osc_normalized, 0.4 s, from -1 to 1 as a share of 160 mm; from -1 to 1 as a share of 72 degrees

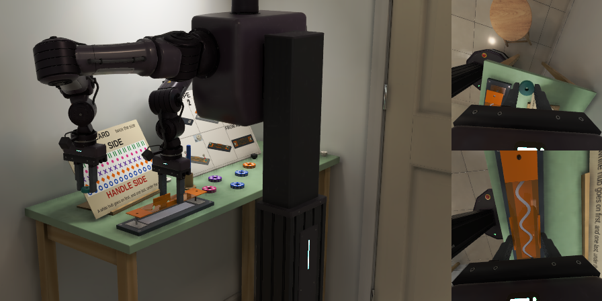R 269 72 56, 0 0 -100, 100 5 0, 56. L 342 318 132, 0 0 -100, 97 25 0, 31. Base. Camera -1130 1413 732, 64 -72 -27, -75 -66 0

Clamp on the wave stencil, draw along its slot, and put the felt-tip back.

[-0.003, 0.021, -0.011, 0.000, 0.000, 0.000, 0.10, 0.000, 0.000, 0.000, 0.000, 0.000, 0.000, 0.54, 0.000, 0.000, 0.000]
